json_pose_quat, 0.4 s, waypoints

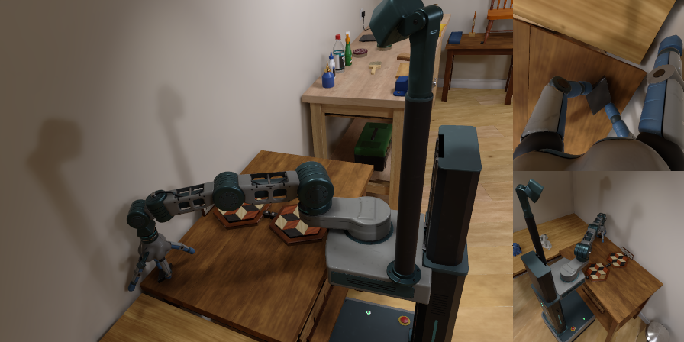R 714 271 23, 0 0 -100, 86 -51 0, 39, tips 0 -28 158, 120 0 142, 0 30 158, -116 0 144. Base. Camera -67 921 968, 39 -74 -54, -91 -37 -16
{"arm": {"position": [0.714, 0.271, 0.023], "rotation": [0.001, 0.869, 0.495, 0.000], "gripper": 0.039, "thumb": [0.000, -0.028, 0.158], "index": [0.120, 0.000, 0.142], "middle": [0.000, 0.030, 0.158], "ring": [-0.116, 0.000, 0.144]}, "base": [0.000, 0.000, 0.000]}

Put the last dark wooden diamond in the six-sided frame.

{"arm": {"position": [0.696, 0.250, 0.048], "rotation": [0.002, 0.851, 0.525, 0.000], "gripper": 0.025, "thumb": [0.000, -0.026, 0.156], "index": [0.119, 0.000, 0.143], "middle": [0.000, 0.024, 0.156], "ring": [-0.114, 0.000, 0.146]}}
